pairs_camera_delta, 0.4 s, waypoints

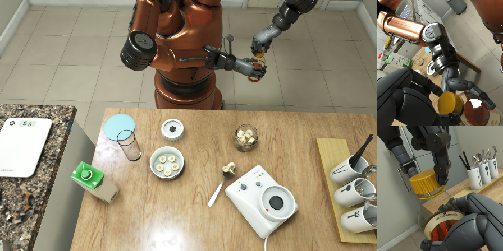R 288 -248 1003, 81 -24 53, 52 70 -49, 37, tips 12 16 103, 18 64 104, 3 67 105, -10 72 101. L 267 -278 930, 9 53 84, 96 -28 7, 17, tips 13 -17 105, 12 -57 105, 5 -37 53, -8 -36 47. Camera 921, -1 -51 -86

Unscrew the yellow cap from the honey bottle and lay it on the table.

R: position x=+0 y=+0 z=+0 rotation rx=-0.2 ry=+0.0 rz=+0.2 grip=-15 thumb thumb_x=+4 thumb_y=+44 thumb_z=-20 index index_x=-1 index_y=-25 index_z=-6 middle middle_x=+0 middle_y=-16 middle_z=-6 ring ring_x=+1 ring_y=-10 ring_z=-1 | L: position x=+0 y=+1 z=-3 rotation rx=-3.8 ry=-24.4 rz=-38.3 grip=-15 thumb thumb_x=+1 thumb_y=-17 thumb_z=-4 index index_x=+3 index_y=+17 index_z=-5 middle middle_x=+0 middle_y=+0 middle_z=+0 ring ring_x=+0 ring_y=+0 ring_z=+0
